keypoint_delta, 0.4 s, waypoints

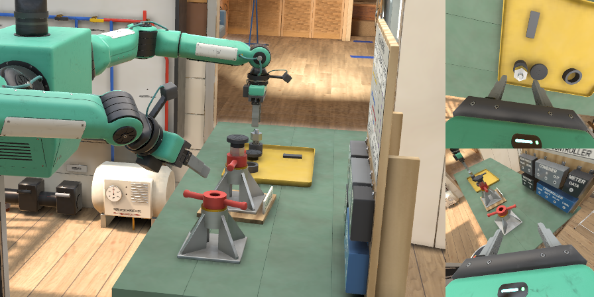R -56 424 1334, 52 58 63, 77 0 -64, 78. L 125 575 2304, -1 100 0, -14 0 -99, 56. Camera 1559, 1 28 96, 100 -3 0

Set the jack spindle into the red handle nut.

R500500500 L504542498500500501501500500
